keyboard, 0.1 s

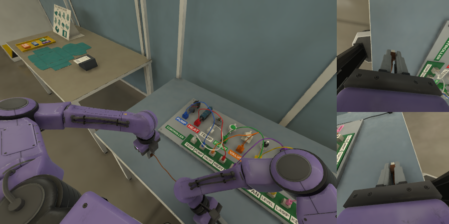R 205 678 47, 68 49 -54, -63 0 -78, 15. L -81 599 313, 0 100 0, 68 0 74, 15. Base. Camera 696, 0 73 68, 100 0 0

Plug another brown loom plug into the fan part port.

R> a2 r9 w2 i2 j2 x15 L> r13 x15
